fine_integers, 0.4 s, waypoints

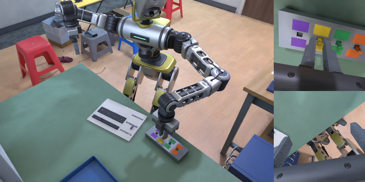R 326 -271 257, 0 0 -100, -68 -74 0, 110. L 484 328 59, 0 0 -100, 29 96 0, 14. Base. Camera 1056 518 879, -64 -36 -68, -49 87 -1
32552,-27077,25736,29258,-11406,21,11000,48405,32822,5872,4604,31031,1,1436,0,0,0

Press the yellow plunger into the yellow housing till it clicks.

32617,-27078,25694,29290,-11387,14,11000,48385,32829,6449,4589,31012,36,1436,2,-5,-2
